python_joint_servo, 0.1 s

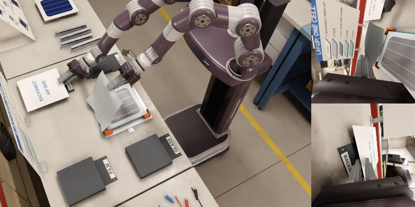R joints 7 67 42 33 -15 -26 100, 738 -252 31, 90 0 -44, 44 0 90, 16. L joints -30 21 49 83 44 -39 68, 582 -2 186, 88 0 -47, -47 0 -88, 2. Torso joints 820. Base. Camera 821 719 1189, -30 -47 -83, -88 48 5
right.servo_j([0.129, 1.167, 0.725, 0.582, -0.263, -0.456, 1.752])
right.gripper.move(0.016)
left.servo_j([-0.530, 0.358, 0.852, 1.445, 0.770, -0.687, 1.194])
left.gripper.move(0.002)
torso.move(0.820)
base.move(0.000, 0.000, 0.000)

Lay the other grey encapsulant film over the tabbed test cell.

right.servo_j([0.129, 1.200, 0.691, 0.557, -0.272, -0.449, 1.766])
left.servo_j([-0.584, 0.317, 0.935, 1.516, 0.760, -0.765, 1.281])
left.gripper.move(0.000)
